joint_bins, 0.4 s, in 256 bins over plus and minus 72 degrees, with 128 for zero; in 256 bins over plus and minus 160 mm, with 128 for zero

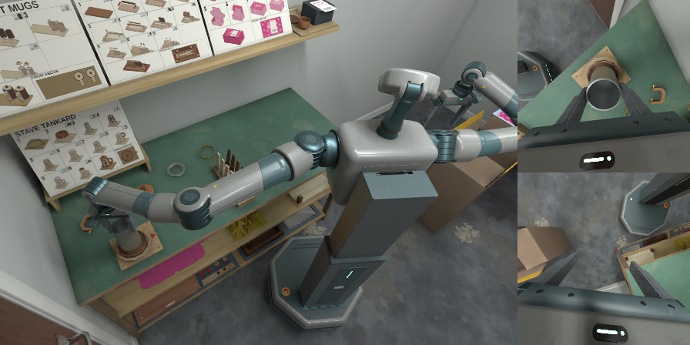R joints 50 89 -24 136 -71 109 -131, 335 -447 356, 0 0 -100, 0 100 0, 128. L joints 91 123 -102 60 95 -80 -65, -17 929 166, 0 0 -100, 2 100 0, 74. Torso joints 814. Base. Camera -603 512 1226, 62 -10 -78, -9 -99 6

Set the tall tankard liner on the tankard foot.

128 128 128 128 128 128 128 255 132 127 122 127 128 131 128 128 128 128 128 128
